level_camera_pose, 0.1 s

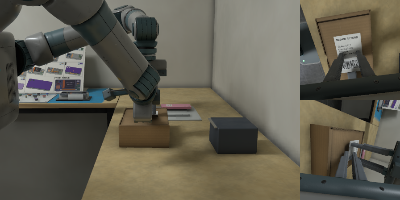R -15 243 1008, 2 50 87, 1 -87 50, 12. L -13 256 1063, 1 100 0, 100 -1 -3, 40. Base. Camera 335, 0 20 98, 100 0 0
R496561502502550587501413550012 L497564516501600500600499497040 B500500500

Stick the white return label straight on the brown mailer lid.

R497553488502543590501410543040 L497561513500600500600500497040
